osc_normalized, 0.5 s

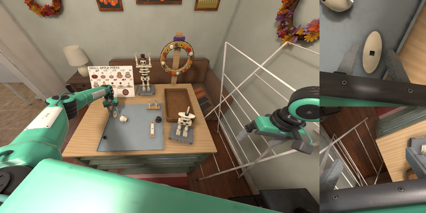R 389 -323 345, 0 0 -100, 0 100 0, 110. L 634 509 39, -30 -15 -94, -46 89 1, 49. Base. Head 11 47. Camera 133 15 746, 67 13 -73, 19 -98 0

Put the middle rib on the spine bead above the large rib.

[0.000, 0.000, 0.000, 0.000, 0.000, 0.000, -1.00, -0.007, -0.005, -0.071, 0.000, 0.000, 0.000, 0.12, 0.000, 0.000, 0.000, 0.000, 0.000]
